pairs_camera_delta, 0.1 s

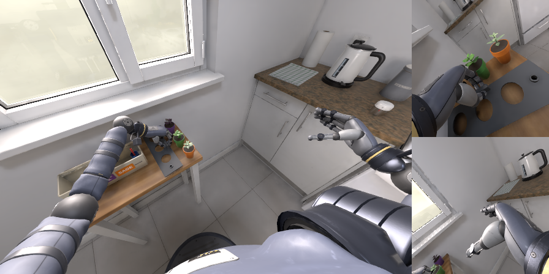R 350 -42 434, -80 -23 56, 51 -76 41, 96, tips 15 -12 123, 21 106 124, 4 106 125, -13 107 122, -28 104 102. L -206 39 712, 14 66 74, -84 48 -26, 7, tips 16 -38 123, 21 -61 124, 4 -60 123, -10 -40 66, -21 -39 60. Base. Camera 590, 0 -67 -75

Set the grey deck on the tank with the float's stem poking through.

R: position x=+0 y=+0 z=+0 | L: position x=-1 y=-20 z=-26 rotation rx=+0.0 ry=-0.2 rz=-0.2 grip=-7 thumb thumb_x=+2 thumb_y=-17 thumb_z=-7 index index_x=-1 index_y=+8 index_z=-3 middle middle_x=+0 middle_y=+7 middle_z=-3 ring ring_x=+0 ring_y=+0 ring_z=+0 little little_x=+0 little_y=+0 little_z=+0 | base forward=+0 left=+0 turn_left=+0.0
